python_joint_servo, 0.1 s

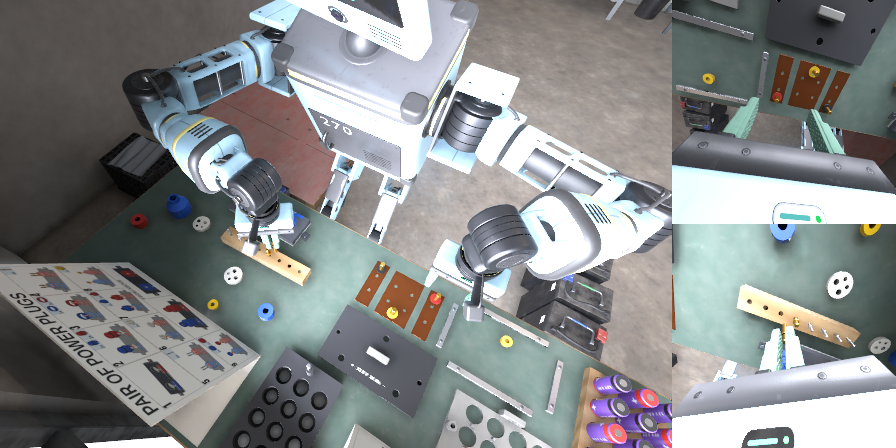R joints 120 17 -92 101 94 -88 47, 449 -17 111, 0 1 -100, 59 -80 -1, 6. L joints 125 78 -84 126 -79 100 -130, 377 361 174, -1 -1 -100, 1 -100 1, 68. Torso joints 418. Base. Camera 686 270 754, -47 -25 -85, -51 86 3
right.servo_j([2.094, 0.300, -1.606, 1.766, 1.645, -1.536, 0.828])
right.gripper.move(0.006)
left.servo_j([2.174, 1.355, -1.468, 2.193, -1.379, 1.753, -2.277])
left.gripper.move(0.068)
torso.move(0.418)
base.move(0.000, 0.000, 0.000)

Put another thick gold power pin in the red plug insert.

right.servo_j([2.132, 0.440, -1.562, 1.941, 1.693, -1.580, 0.858])
right.gripper.move(0.000)
left.servo_j([2.174, 1.355, -1.468, 2.194, -1.379, 1.754, -2.276])
